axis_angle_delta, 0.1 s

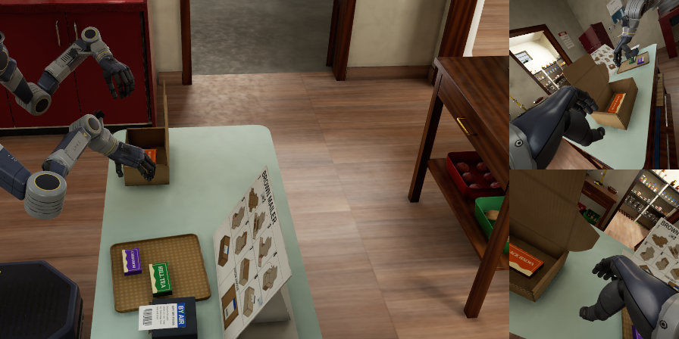R 512 -35 870, 4 16 -99, 100 -2 4, 72, tips 15 3 124, 21 90 125, 4 90 125, -13 91 121, -27 91 109. L 448 369 913, 18 -42 -89, -58 69 -44, 36, tips 15 -21 125, 21 -72 125, 4 -72 125, -13 -72 121, -28 -75 109. Base. Camera 643 -1589 2054, 12 79 -60, 99 -13 4

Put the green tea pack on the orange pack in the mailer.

right position: 0.4 -6.2 -0.3; rotation: -0.11 0.07 0.99 0.7; gripper: 7.2; thumb: 0.0 0.0 0.0; index: 0.0 0.1 0.0; middle: 0.0 0.0 0.0; ring: 0.0 0.0 0.0; little: 0.0 0.1 0.0
left position: 0.0 0.0 0.0; rotation: 0.99 0.09 0.05 0.2; gripper: 3.6; thumb: 0.0 0.1 0.0; index: 0.0 0.0 0.0; middle: 0.0 0.0 0.0; little: 0.0 0.0 0.0
base: 0.0 0.0 0.0
